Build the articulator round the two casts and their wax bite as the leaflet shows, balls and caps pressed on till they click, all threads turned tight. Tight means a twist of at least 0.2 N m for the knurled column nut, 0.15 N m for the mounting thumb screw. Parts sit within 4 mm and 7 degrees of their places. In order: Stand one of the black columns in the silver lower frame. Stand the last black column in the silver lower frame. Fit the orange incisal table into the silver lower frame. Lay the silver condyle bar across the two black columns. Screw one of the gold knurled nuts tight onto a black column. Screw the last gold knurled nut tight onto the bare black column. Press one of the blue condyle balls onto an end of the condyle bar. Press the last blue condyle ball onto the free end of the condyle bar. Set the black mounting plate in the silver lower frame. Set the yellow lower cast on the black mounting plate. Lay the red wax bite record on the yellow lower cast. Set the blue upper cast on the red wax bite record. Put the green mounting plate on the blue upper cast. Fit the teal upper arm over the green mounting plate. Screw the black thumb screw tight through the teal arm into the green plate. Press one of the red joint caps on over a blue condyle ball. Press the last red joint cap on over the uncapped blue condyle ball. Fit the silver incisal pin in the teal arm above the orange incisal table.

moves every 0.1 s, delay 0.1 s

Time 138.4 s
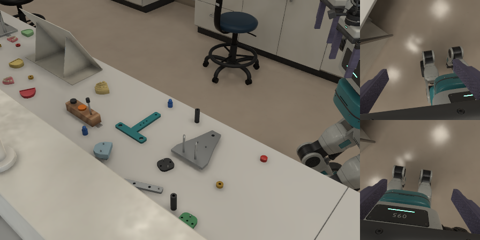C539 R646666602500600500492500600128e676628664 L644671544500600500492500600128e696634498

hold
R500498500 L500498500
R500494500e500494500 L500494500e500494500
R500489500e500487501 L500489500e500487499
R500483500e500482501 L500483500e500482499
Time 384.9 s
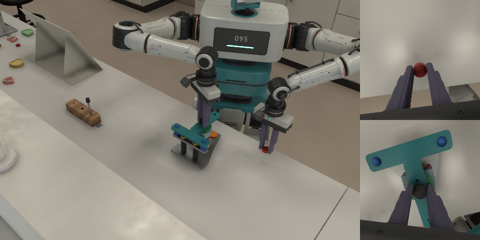C539 R517708505500600500467500594026e448637535 L575728492500600500424500565026e644633502

R500501500500555500500
R500501500500555499500
R500501500500555499500e502491502
R500501500500555500500
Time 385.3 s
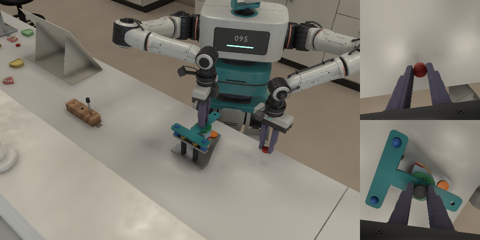C539 R517708505500600500548500587026e448634536 L575728492500600500424500565026e644633502

R500501500500555500500
R500501500500555500500
R500501500500555500500
R500501500500555500500e503490502
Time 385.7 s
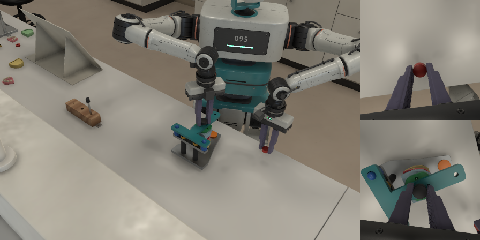C539 R517708505500600500598500522026e449631536 L575728492500600500424500565026e644633502

R500501500500555500500
R500501500500556500500
R500501500500556500500
R500501500500555500500e503489502
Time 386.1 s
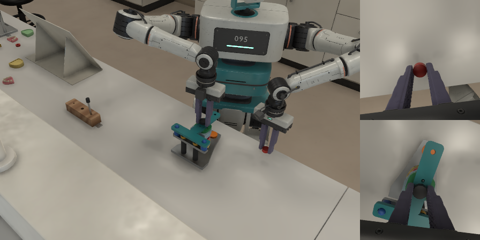C539 R517708505500600500581500441026e450627537 L575728492500600500424500565026e644633502

R500501500500555500500
R500501500500555500500
R500501500500551500516
R500501500500531500500
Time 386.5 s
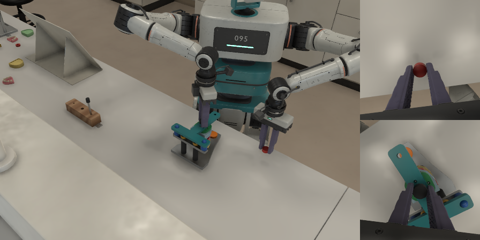C539 R517708505500600500510500400026e452622538 L575728492500600500424500565026e644633502

R500501500500511500500
hold
hold
hold
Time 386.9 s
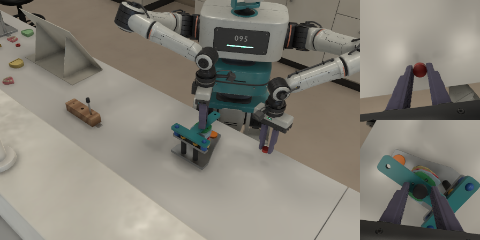C539 R517709505500600500481500402042e452621538 L575728492500600500424500565026e644633502

R500499500500495500500
R500500500500476500500
R500500499499455500500e497506499
R500500499500446500500
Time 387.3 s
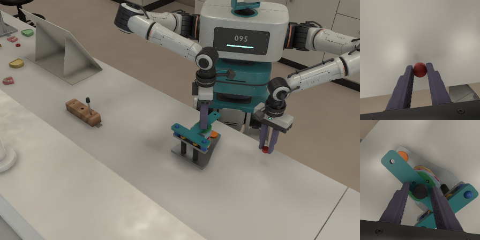C539 R517709505500600500507500400042e452622538 L575728492500600500424500565026e644633502

R500500500500445500500
R500500500500444500500
R500500500500444500500
R500500500500444500500e497507499
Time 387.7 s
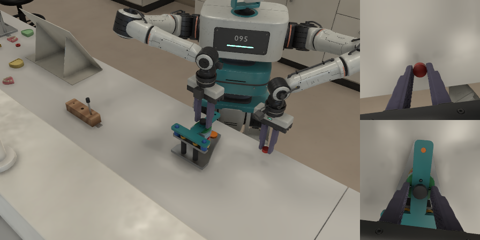C539 R517708505500600500580500440042e450626537 L575728492500600500424500565026e644633502

R500500500500444500500
R500500500500444500500
R500500500500445499500
R500500500500445499500e498506500
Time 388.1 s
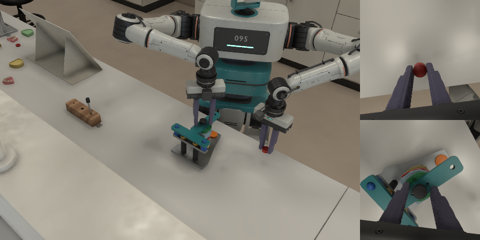C539 R517708505500600500598500521042e449630536 L575728492500600500424500565026e644633502

R500500500499444500500
R501500500499444500500
R500500500500444500500
R500500500500444500500
